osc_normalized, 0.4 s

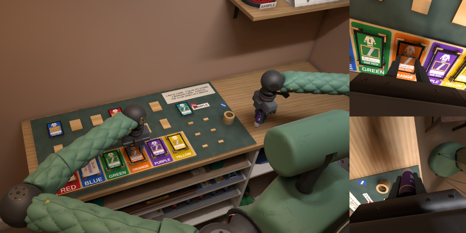R 496 -400 122, 0 0 -100, -98 22 0, 29. L 676 125 50, 0 0 -100, -22 -98 0, 37. Base. Camera -131 600 1163, 55 -46 -69, -58 -81 7

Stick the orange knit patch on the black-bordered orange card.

[0.000, 0.000, 0.000, 0.000, 0.000, 0.000, 0.62, -0.001, 0.006, -0.020, 0.001, 0.002, -0.015, 0.35, 0.000, 0.000, 0.000]
